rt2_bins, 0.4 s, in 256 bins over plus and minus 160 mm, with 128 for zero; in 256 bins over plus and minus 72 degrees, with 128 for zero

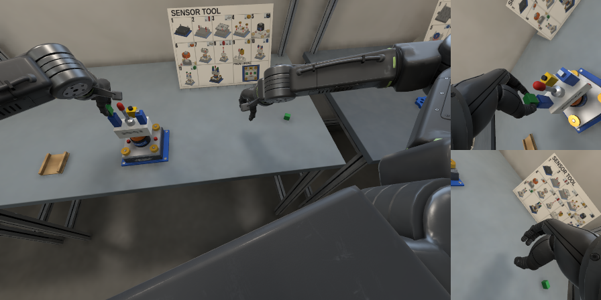R 489 -263 132, 0 0 -100, 100 -1 0, 33, tips 12 16 105, 19 62 106, 5 62 106, -8 33 56, -18 33 50. L 594 126 207, 6 24 -97, -96 27 1, 10, tips 13 -22 104, 13 -51 105, 5 -38 52, -8 -35 47, -18 -35 43. Base. Head -23 57. Camera 118 -28 583, 50 -21 -84, -39 -92 0

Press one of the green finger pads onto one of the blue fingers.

0 128 128 128 128 128 128 149 128 128 128 128 128 128 128 128 128 128 128 128 128 128 128 128 128 125 128 128 128 255 127 127 127 128 128 128 128 128 128 128 127 127 128 128 128 128 128 128 128 128
